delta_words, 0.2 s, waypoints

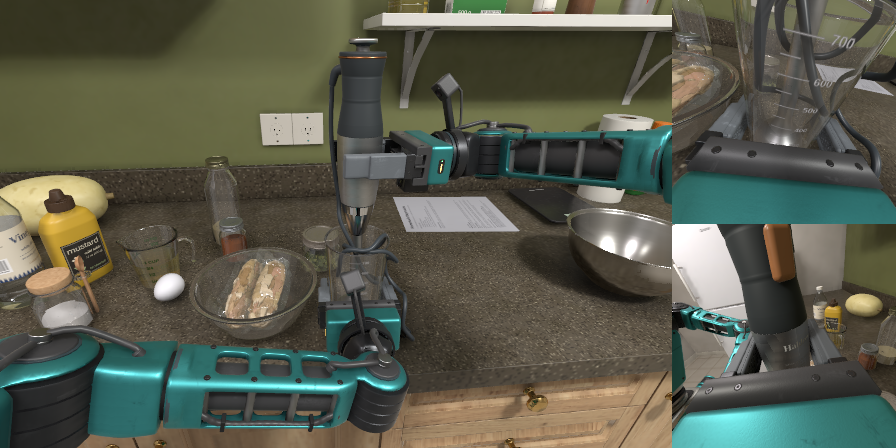R 13 130 433, -98 -3 -22, -22 1 98, 61. L 29 350 449, -5 13 99, 100 0 5, 85. Camera 408, 0 46 89, 100 0 0

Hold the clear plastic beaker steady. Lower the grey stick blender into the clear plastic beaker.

R down 12 tipaway 1 close 10 L near 1 close 6
